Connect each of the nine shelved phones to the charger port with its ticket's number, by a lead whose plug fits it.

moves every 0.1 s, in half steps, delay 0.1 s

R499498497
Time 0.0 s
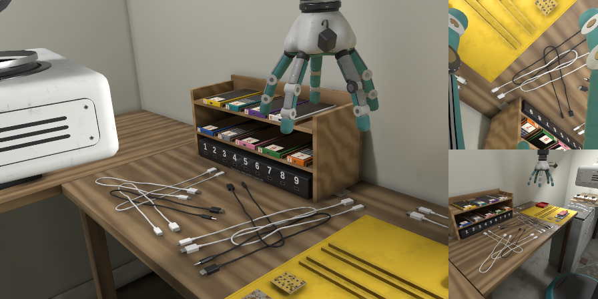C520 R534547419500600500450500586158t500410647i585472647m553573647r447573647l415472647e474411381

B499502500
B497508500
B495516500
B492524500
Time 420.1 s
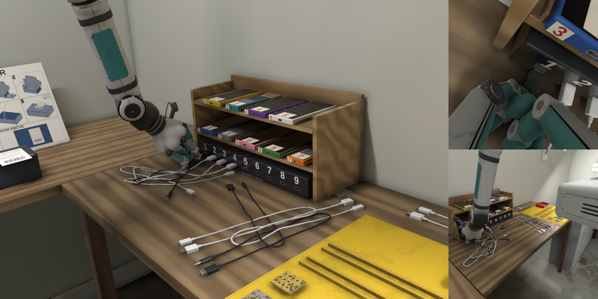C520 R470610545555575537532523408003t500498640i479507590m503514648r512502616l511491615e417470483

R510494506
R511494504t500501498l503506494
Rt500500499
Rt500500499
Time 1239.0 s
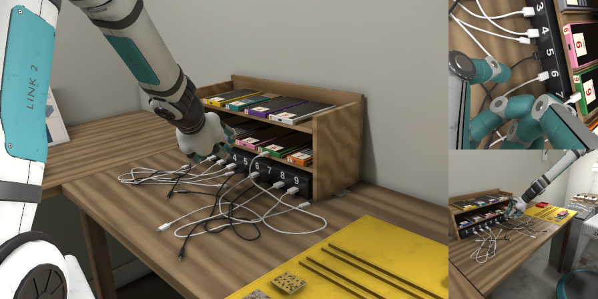C520 R488587487521571568594504466034t500466644i479507590m517523647r513502615l510491614e454479368

R487502499503474499500
R489500499504476500500t500498501
R488500500504476500500
R488500500503476499500
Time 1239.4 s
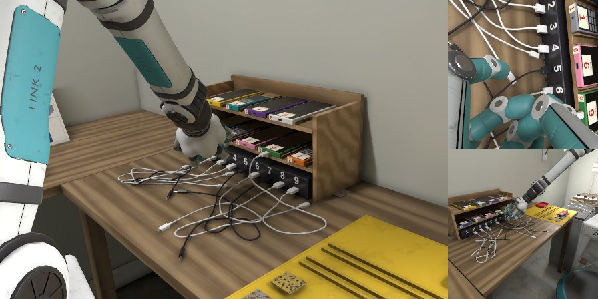C520 R484588488508569572599504485036t500463646i479507590m517523647r513502615l510491614e456479368

R488498500502474501500
R488498500501474503500
R491500500499474502500
R488500500497474501500
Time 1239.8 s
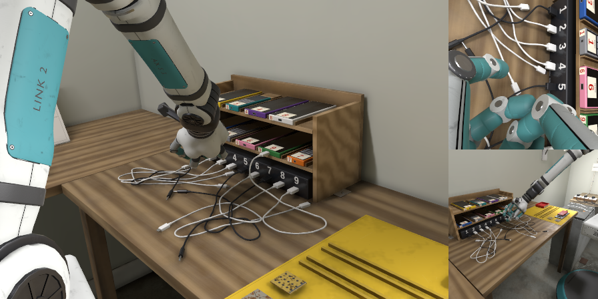C520 R481588488492568573600505507036t500463646i479507590m517523647r513502615l510491614e459480369

R488500500497474501500
R488498500497474501500
R488500500496472500500
R488498500494472499500
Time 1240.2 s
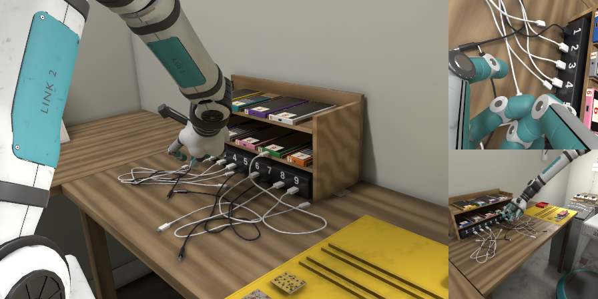C520 R478589489477570568596505527036t500463646i479507590m517523647r513502615l510491614e462483372

R490498501492472498500
R489498503492472498500
R487498502491472495500
R488500500490472494500
